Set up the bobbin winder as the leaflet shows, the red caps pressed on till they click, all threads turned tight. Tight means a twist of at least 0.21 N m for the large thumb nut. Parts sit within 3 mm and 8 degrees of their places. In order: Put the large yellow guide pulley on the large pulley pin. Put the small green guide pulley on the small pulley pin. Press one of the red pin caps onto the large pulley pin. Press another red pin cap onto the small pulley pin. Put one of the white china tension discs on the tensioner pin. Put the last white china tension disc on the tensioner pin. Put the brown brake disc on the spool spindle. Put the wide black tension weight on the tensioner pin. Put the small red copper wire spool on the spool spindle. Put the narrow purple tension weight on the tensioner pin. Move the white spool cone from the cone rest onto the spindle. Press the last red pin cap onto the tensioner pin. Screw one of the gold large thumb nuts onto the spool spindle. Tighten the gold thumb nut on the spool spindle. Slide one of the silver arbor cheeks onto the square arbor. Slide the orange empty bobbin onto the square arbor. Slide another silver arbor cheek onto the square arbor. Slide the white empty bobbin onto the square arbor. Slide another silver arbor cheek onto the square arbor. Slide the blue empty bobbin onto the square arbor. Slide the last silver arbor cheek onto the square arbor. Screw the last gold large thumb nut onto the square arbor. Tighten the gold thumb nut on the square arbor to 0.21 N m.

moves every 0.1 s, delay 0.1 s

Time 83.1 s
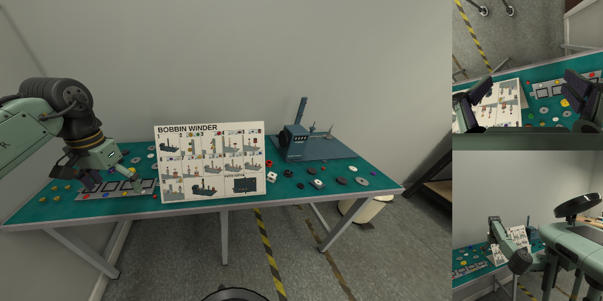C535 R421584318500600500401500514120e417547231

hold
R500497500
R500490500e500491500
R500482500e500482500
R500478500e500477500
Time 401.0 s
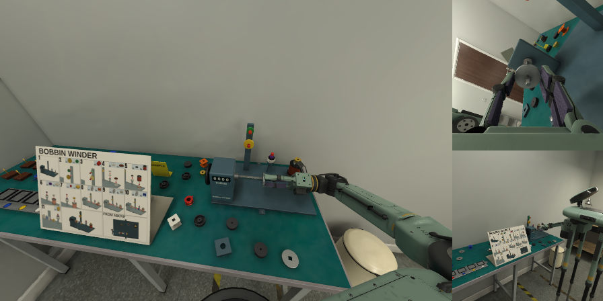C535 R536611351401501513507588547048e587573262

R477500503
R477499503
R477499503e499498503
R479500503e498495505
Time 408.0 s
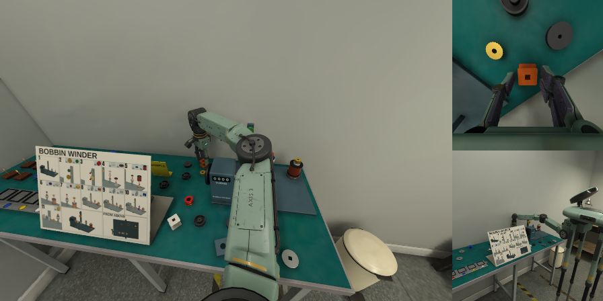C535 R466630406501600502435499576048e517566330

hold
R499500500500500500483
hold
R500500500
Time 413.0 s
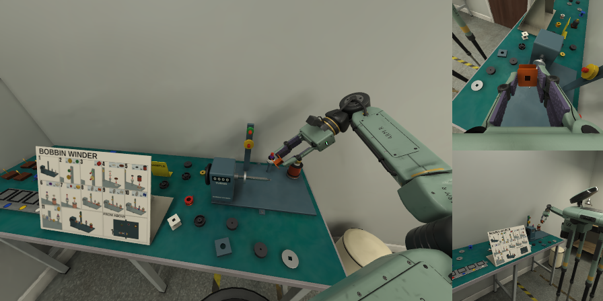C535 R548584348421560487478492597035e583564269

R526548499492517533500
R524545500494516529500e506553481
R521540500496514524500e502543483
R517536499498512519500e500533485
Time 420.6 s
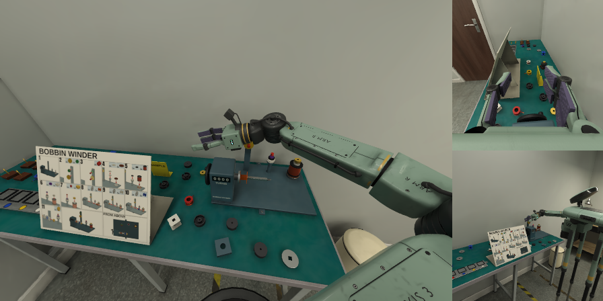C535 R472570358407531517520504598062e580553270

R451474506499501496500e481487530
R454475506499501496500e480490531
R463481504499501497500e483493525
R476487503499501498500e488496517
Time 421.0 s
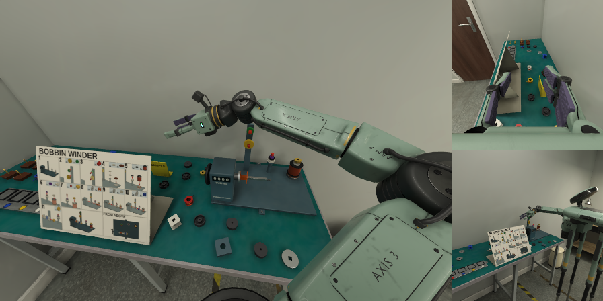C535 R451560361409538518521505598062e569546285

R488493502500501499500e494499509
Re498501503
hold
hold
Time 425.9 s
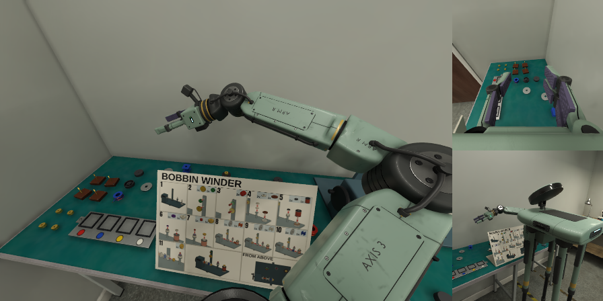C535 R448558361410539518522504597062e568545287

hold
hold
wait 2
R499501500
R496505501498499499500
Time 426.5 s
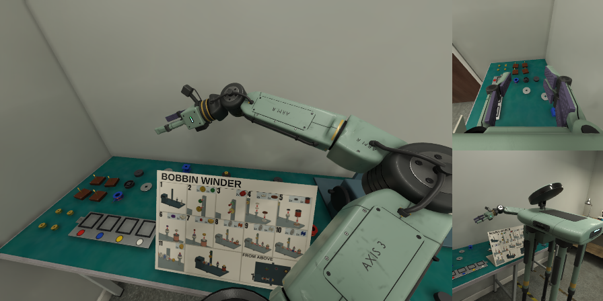C535 R448558361410539518522504597062e568545287

R492510503496498497500
R488515504495498495500e489500516
R484520504494497494500e485502521
R481525505492497492500e481502525
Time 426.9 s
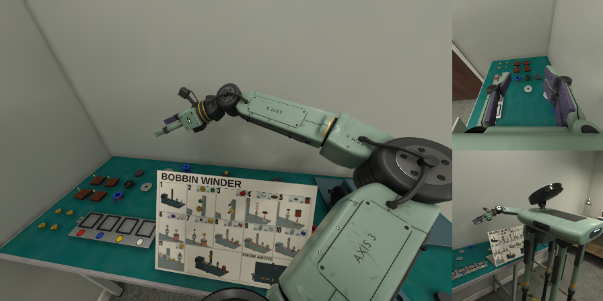C535 R444563362411544514520509598062e564546294

R478530506491497490500e475499528
R475534505490497488500e470499530
R473538504490497486500e465499531
R472541504490497484500e460499531
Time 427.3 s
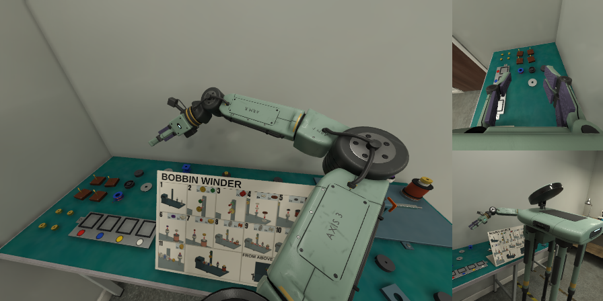C535 R436574364417555504517518597062e555546303

R471543503491498482500e455498531
R472543502492499480500e452498528
R473542500493500479500e449498525
R475540500494501478500e447499521
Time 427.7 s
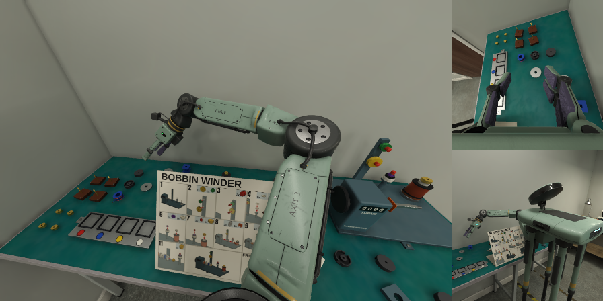C535 R423593366436576491520528594062e532546318

R477537500496502478500e447499517
R479533500499503478500e447498513
R481528500501503479500e449498509
R482524499502504480500e449498506
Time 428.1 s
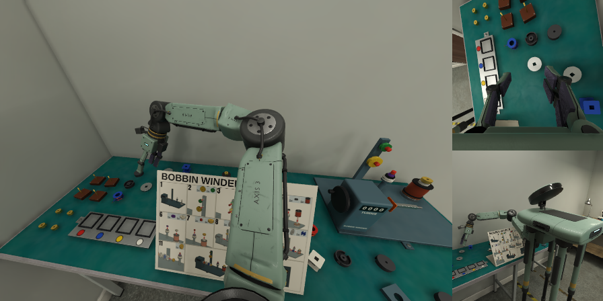C535 R415607366459590488530526592062e516546324

R484519500503504482500e454499502
R486514500504504483500e457499499
R488509500505504485500e463500498
R489506499505503488500e468499497
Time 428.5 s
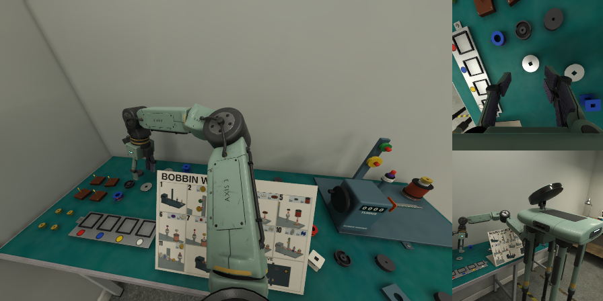C535 R407615366486599493541512590062e492546325

R491504499505503491500
R493503500504502493500
R496501500503502495500
hold
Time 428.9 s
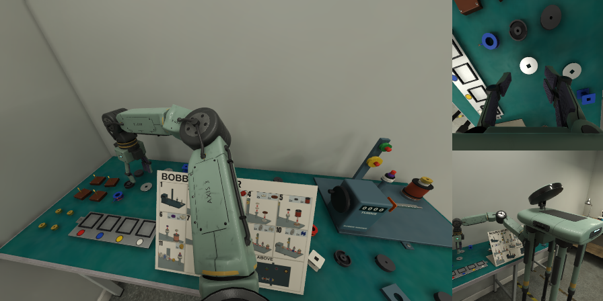C535 R404617366499600499545501589062e484546324

hold
R500500500
hold
hold
hold
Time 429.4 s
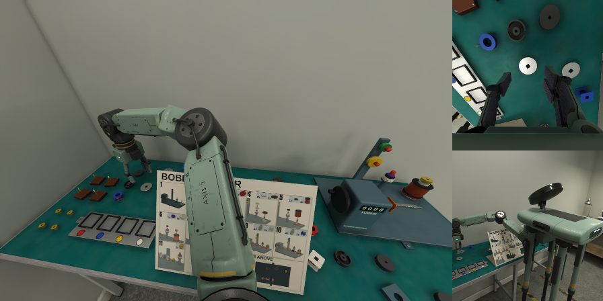C535 R404617366500600500546500589062e483545323

hold
Re497496498
Re495490494
Re493488493
hold
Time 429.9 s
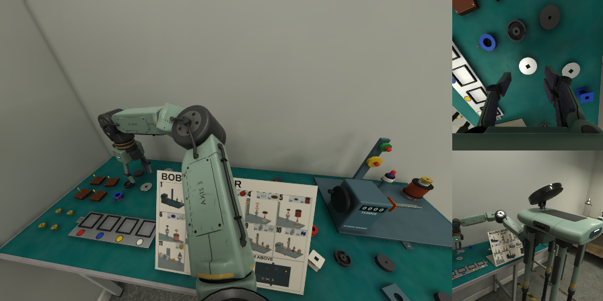C535 R404617366500600500546500589062e482542322

hold
hold
R501509500
R501517500e504514508
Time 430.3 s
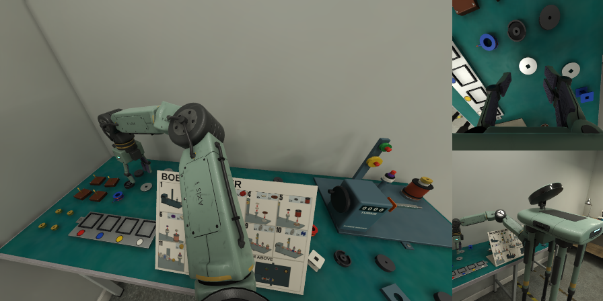C535 R404617366500600500546500589062e481542321

R502525500e506521512
R502528501500499500500e507525513
R501528500500499500500e506525512
R501527500e505523510
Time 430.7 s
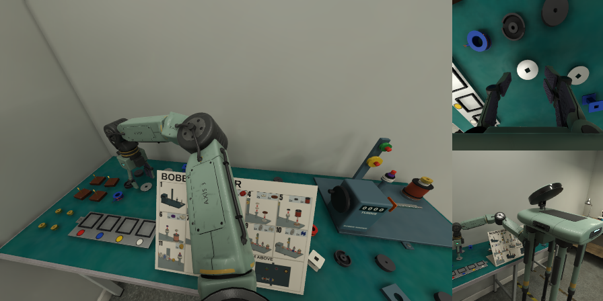C535 R404627366500600500545500589062e484549325

R501522500e503517507
R500514500
R500507500
R500503500
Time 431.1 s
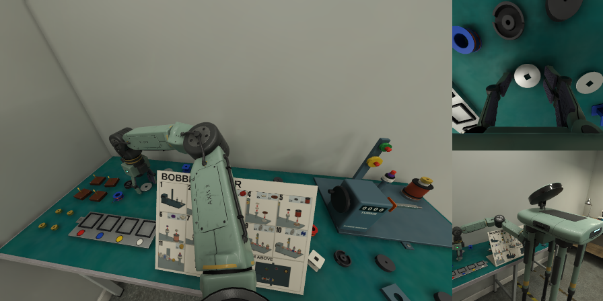C535 R405635366500600500545500589062e485556328

hold
R500500500500500500478
hold
hold
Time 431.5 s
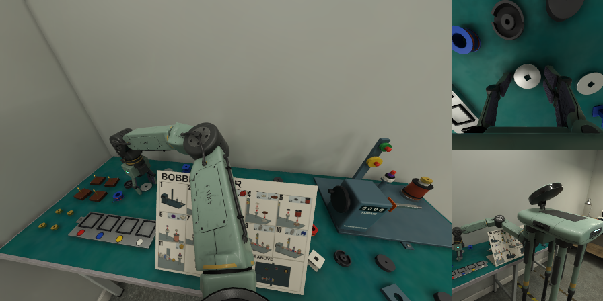C535 R405636366500600500545500589061e485557328

hold
hold
hold
hold
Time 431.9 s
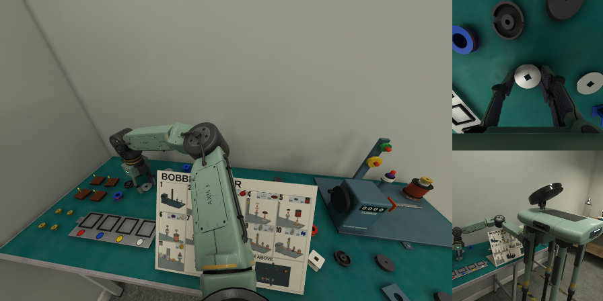C535 R405636366500600500545500589048e485556328

hold
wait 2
R500492500
R500481500
R500466499e503490497
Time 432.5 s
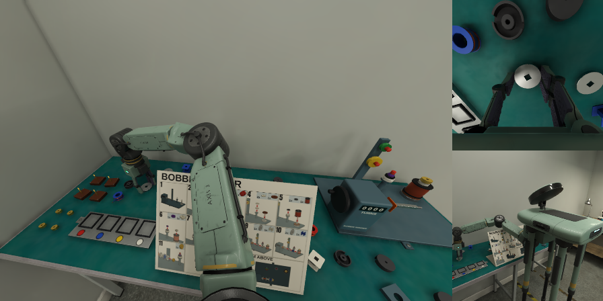C535 R405634366500600500545500589048e485555328

R500455497e505492498
R502450492500499501500e512493499
R503450486501498501500e515497501
R504451479502498502500e518499502
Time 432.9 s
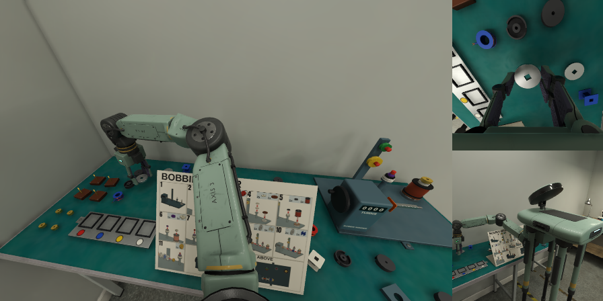C535 R405618364499600500545500589048e488552327

R505454475503498502500e518494499
R506455473503497502500e516492498
R506453471502497502500e514488495
R506454471502497503500e513483493
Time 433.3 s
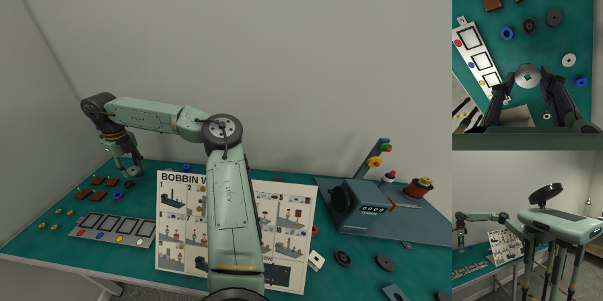C535 R407596353495600505541497591048e497549327

R506454471503497503500e511485493
R506453471503497503500e508489495
R509455472502497502500e509488494
R516458473502497502500
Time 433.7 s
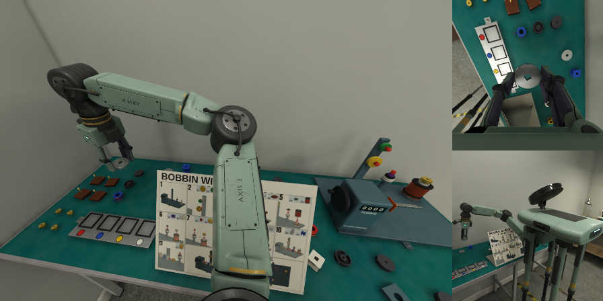C535 R410576341490599510538495593048e501543324

R524462475503497503500
R534469478504497504500
R543477482503497504500
R550486488503497503500
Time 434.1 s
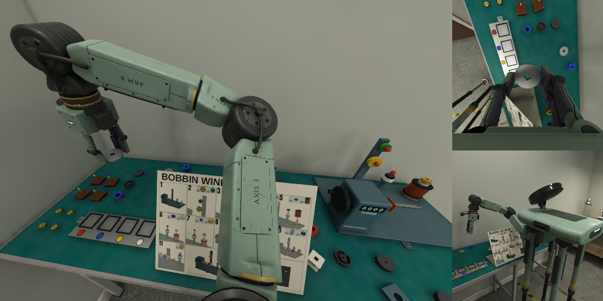C535 R419563332486598514534492594048e511538320

R554493492502497502500e551513492
R554499495502497502500e551517490
R554501496502497502500e554515483
R555501496503497502500
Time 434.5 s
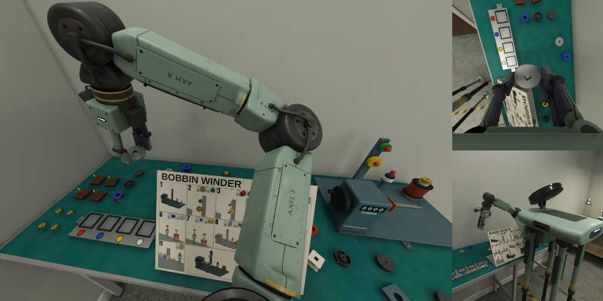C535 R440559328481596518531489594048e532542316

R555500496503497502500
R554500497502497503500e550517471
R554501497502497502500e550515464
R555501496502497502500e549511455
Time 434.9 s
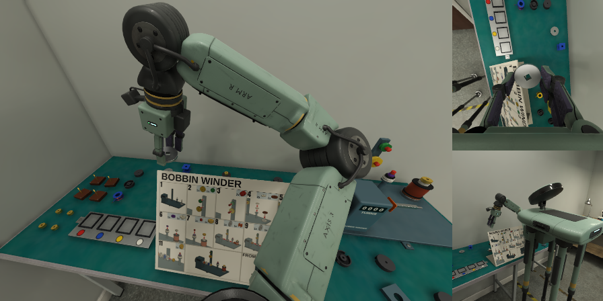C535 R465559326475594522527485595048e559550302

R555500496503497503500e548511447
R554499496503498503500e542510444
R555500496503498502500e536513445
R552500496502497502500e529511446
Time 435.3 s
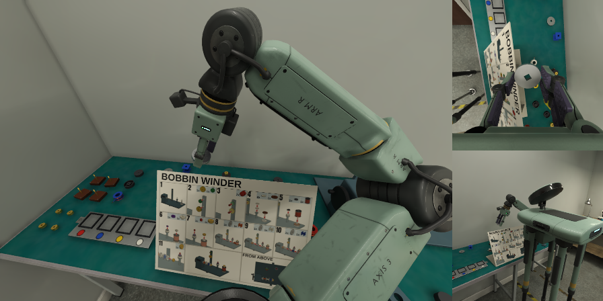C535 R488559324471592525524482595048e577555280

R546500497502497502500e523511451
R535500497e515509464
R524500498501499501500e508504475
R511500500
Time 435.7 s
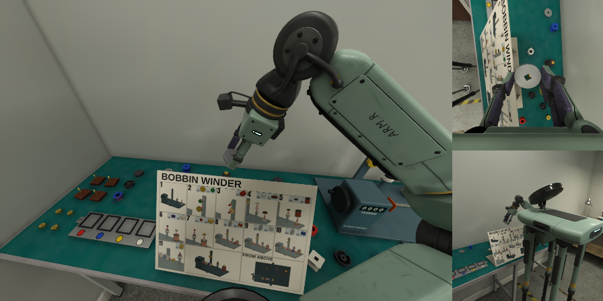C535 R504559323467591527522480596048e583559266

hold
hold
hold
hold
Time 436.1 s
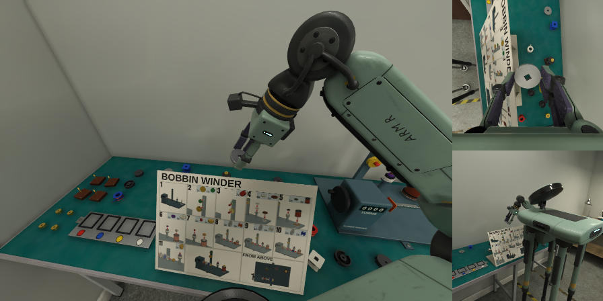C535 R507559323467591527521480596048e584559263

hold
R499499500
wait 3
B500499500
B500497500
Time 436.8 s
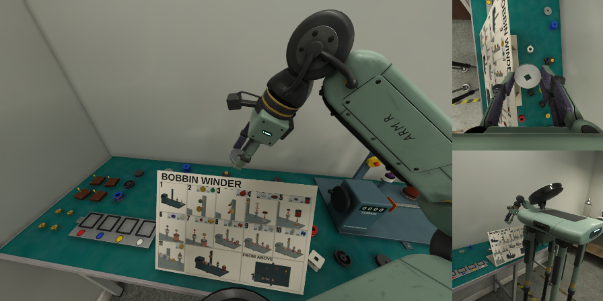C535 R507559323467591527521480596048e584559263

B499493500
B498489500
R501500499 B498485500
B498481500
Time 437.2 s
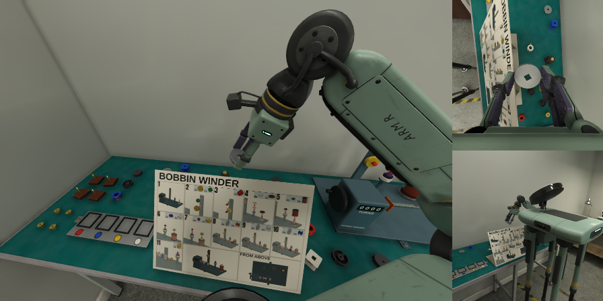C535 R507559323467591527521480596048e584559263

B497478500
B496475500
B496472500
B496469500
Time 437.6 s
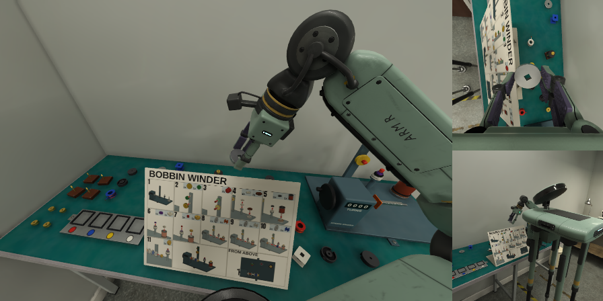C535 R507559323467591527521480596048e584559263

B496466500
B495463500
B495460500
B494458500
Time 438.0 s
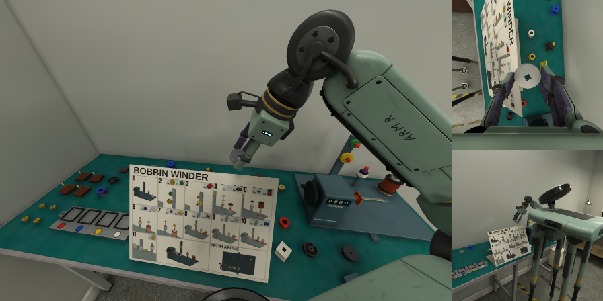C535 R507559323467591527521480596048e586559262

B494457500
B494456500
B494454500
B494453499
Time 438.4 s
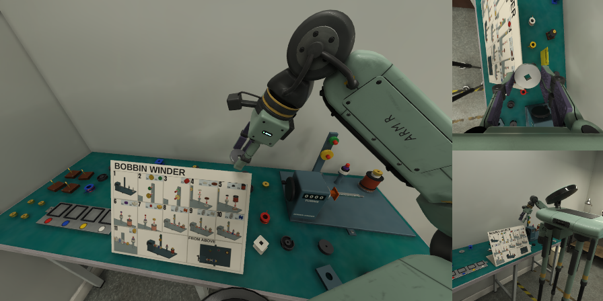C535 R507559323467591527521480596048e586559262

B494453499
B494454500
B494454500
B494454500
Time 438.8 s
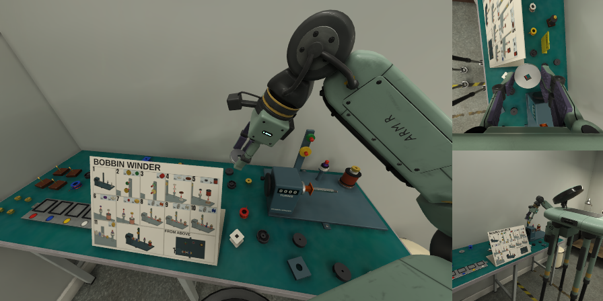C535 R507559323467590527521480596048e584559263

B494454500
B494454500
B494456500
B494458500
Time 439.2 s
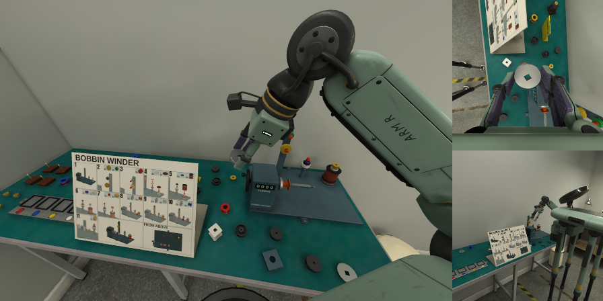C535 R507559323467591527521480596048e586559262

B495460500
B495463500
B496465500
B496468500
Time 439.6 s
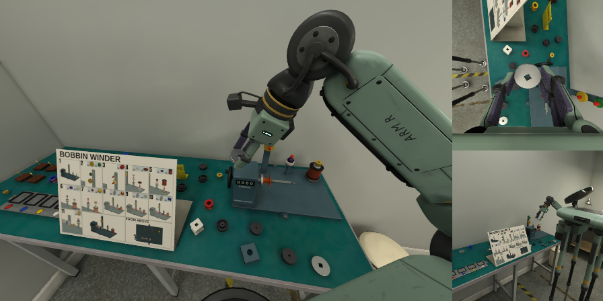C535 R507559323467591527521480596048e584559263

B496471500
B496474500
B497477500
B498480500
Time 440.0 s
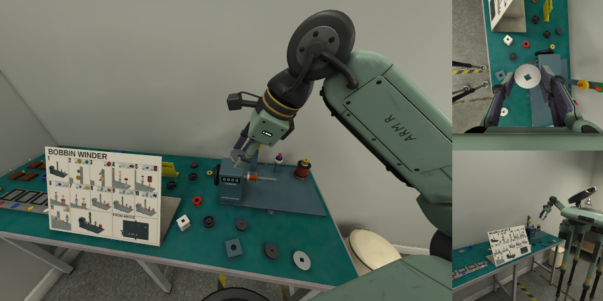C535 R507559323467590527521480596048e585559263

B498483500
B498488500
B499492500
B499495500
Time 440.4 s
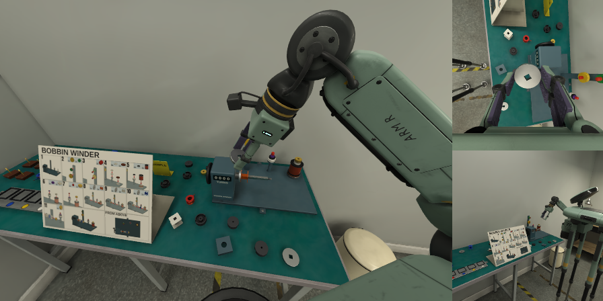C535 R507559323467590527521480596048e584559263

hold
hold
hold
hold
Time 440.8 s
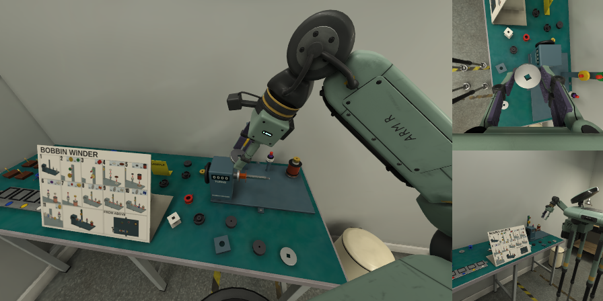C535 R507559323467591527521480596048e584559263

hold
hold
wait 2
R501501501501499500500
R502502502502497501500e501504498
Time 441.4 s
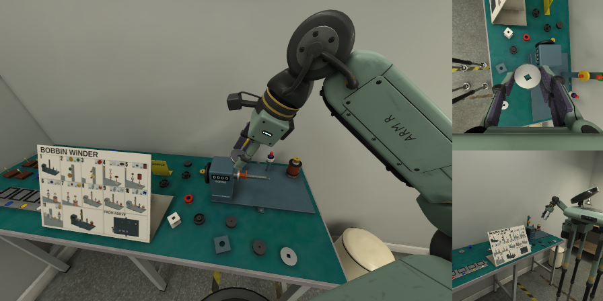C535 R507559323467590527521479596048e584559263

R504503504503494501500e502506497
R506504505504492502500e504510494
R507506507505489502500e505512492
R508508508507487503500e505515491
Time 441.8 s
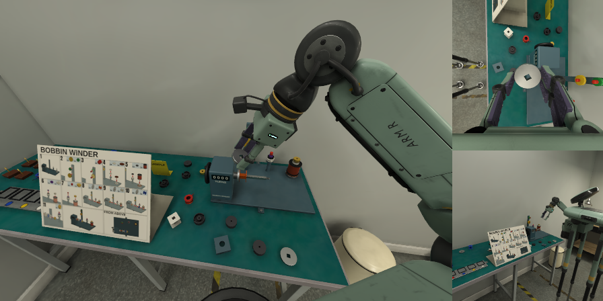C535 R509560324463589528513475596048e585562262

R510508510508485504500e506518489
R511509511508484505500e506520489
R513511512509482507500e505522490
R514512513510481508500e505524489
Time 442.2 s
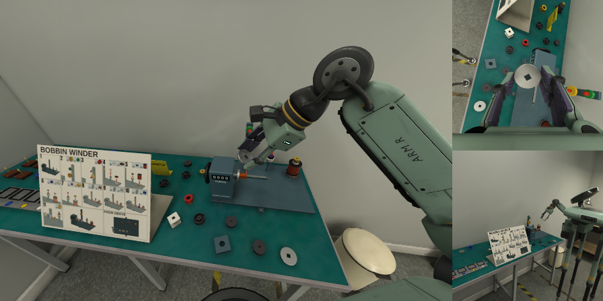C535 R512564329451583527493465593048e587569258

R516513514510481509500e504526492
R517515515510480510500e503524493
R518516516510480512500
R520517516510480513500e501520499
